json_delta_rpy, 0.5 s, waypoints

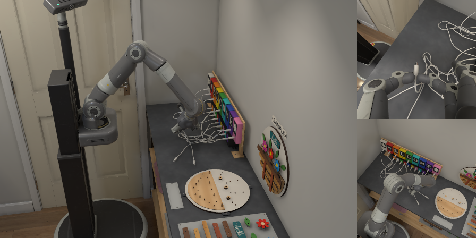R 525 -17 967, -16 57 -81, 91 39 10, 4, tips 0 -16 159, 30 94 176, 0 11 161, -30 95 176. Base. Camera 215 -1890 2144, 13 85 -50, 99 -16 -1

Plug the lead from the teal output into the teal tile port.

{"arm": {"position": {"x": 39.4, "y": 24.3, "z": 6.6}, "rotation": {"roll": -0.5, "pitch": -0.7, "yaw": -34.0}, "grip": 0.00, "thumb": {"thumb_x": 0.0, "thumb_y": 19.9, "thumb_z": -14.2}, "index": {"index_x": 0.0, "index_y": -0.3, "index_z": 0.1}, "middle": {"middle_x": 0.0, "middle_y": -29.9, "middle_z": -22.3}, "ring": {"ring_x": 0.0, "ring_y": -0.3, "ring_z": 0.1}}}
